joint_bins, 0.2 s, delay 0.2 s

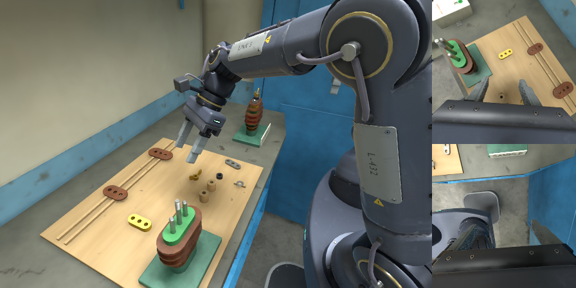R joints -3 -30 -3 113 -22 97 -2, 199 -321 288, 0 0 -100, 0 -100 0, 110. L joints -32 30 -1 91 -49 75 -78, 500 125 212, 29 41 -87, 81 -58 0, 62. Torso joints 500. Base. Camera 250 502 534, 34 -76 -56, -91 -42 2

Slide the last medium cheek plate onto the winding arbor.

128 128 128 128 128 128 128 255 132 146 132 116 122 113 111 143 128 128 128 128
